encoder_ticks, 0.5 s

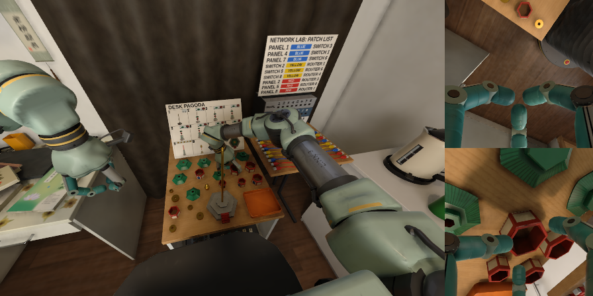R joints 91 13 -120 68 -122 97 -66, 589 -191 43, 2 -40 -92, 4 -91 40, 57, tips 0 -16 132, 41 24 147, -41 24 147. L joints 108 47 -86 122 -112 121 -85, 392 206 287, 0 0 -100, -50 -87 0, 11, tips 0 14 132, 12 -7 132, -12 -7 132. Torso joints 330. Base. Camera 108 -19 613, 73 -18 -66, -24 -97 0
3081,2197,680,2822,657,3156,1300,57,0,-16,132,41,24,147,-41,24,147,3277,2587,1067,3440,774,3421,1085,11,0,14,132,12,-7,132,-12,-7,132,330,0,0,2048

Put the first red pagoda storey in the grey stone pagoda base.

3049,2199,691,2801,638,3143,1296,57,0,-16,133,40,23,147,-40,23,147,3276,2587,1067,3440,774,3421,1086,11,0,14,133,13,-7,132,-12,-7,132,330,0,0,2048
